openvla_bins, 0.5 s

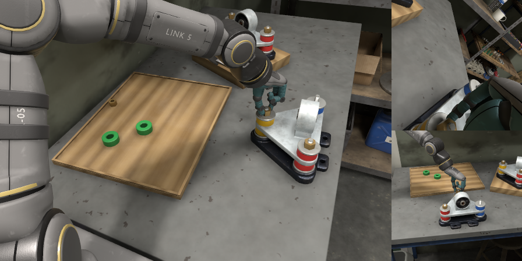R 156 -49 669, 6 73 68, 88 -35 31, 7, tips 11 24 105, 15 50 106, 6 37 58. Base. Camera 516, -6 -74 -67

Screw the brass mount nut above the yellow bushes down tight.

128 128 128 128 128 128 43 123 114 131 127 142 131 128 128 128 128 128 128
